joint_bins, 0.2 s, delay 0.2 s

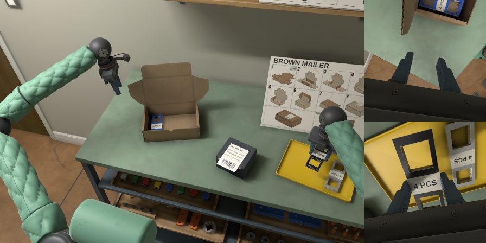R joints 131 69 -120 99 105 -96 46, 719 -539 1017, 0 0 -100, -31 -95 0, 51. L joints 126 54 -101 96 117 -99 -26, 745 330 1163, 3 -14 -99, -94 -34 2, 42. Torso joints 477. Base. Camera -196 -347 2100, 64 26 -73, 31 -95 -7

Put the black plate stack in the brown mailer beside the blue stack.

125 118 132 134 133 133 134 98 128 128 128 128 128 128 128 98 129 128 128 128
